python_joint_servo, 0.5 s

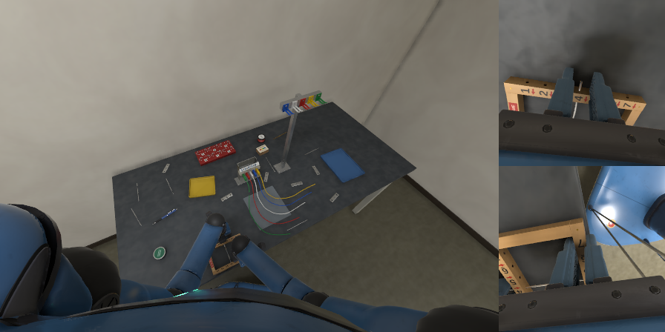R joints -54 4 68 0 -72 -69, 288 66 16, 0 0 -100, -84 -54 0, 14. L joints -7 -7 80 0 -72 -140, 364 182 16, 1 0 -100, 54 -84 0, 24. Torso joints 831. Base. Camera 103 10 988, 60 8 -80, 13 -99 0
right.servo_j([-0.936, 0.067, 1.181, -0.002, -1.251, -1.205])
right.gripper.move(0.014)
left.servo_j([-0.123, -0.123, 1.389, -0.005, -1.256, -2.445])
left.gripper.move(0.024)
torso.move(0.831)
base.move(0.000, 0.000, 0.000)

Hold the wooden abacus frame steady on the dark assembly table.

right.servo_j([-0.936, 0.067, 1.180, -0.002, -1.250, -1.205])
right.gripper.move(0.050)
left.servo_j([-0.097, -0.145, 1.516, -0.003, -1.361, -2.471])
